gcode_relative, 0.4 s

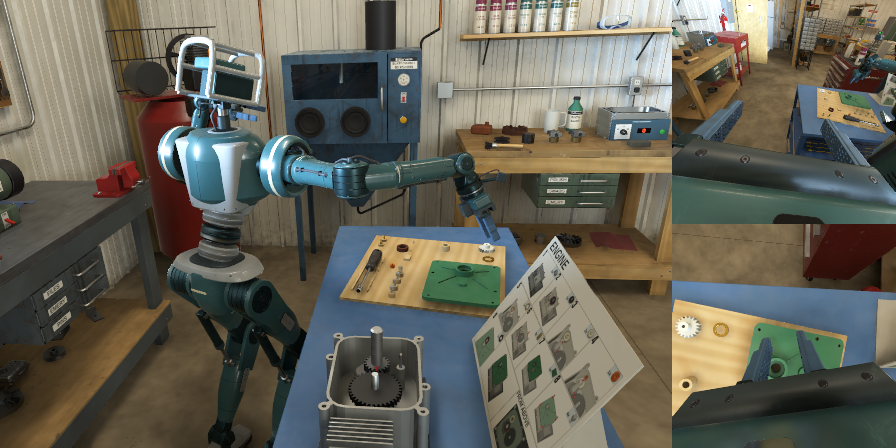R 171 -781 149, 10 -44 -89, -78 -59 20, 35. L 369 148 389, 41 -88 -24, -91 -39 -11, 110. Base. Camera -1083 -1074 682, 79 49 -37, 51 -86 -4

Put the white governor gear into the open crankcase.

T1 G91 G1 X0.1 Y-0.6 Z0.3
M100 (base) 5.9 3.2 0.8
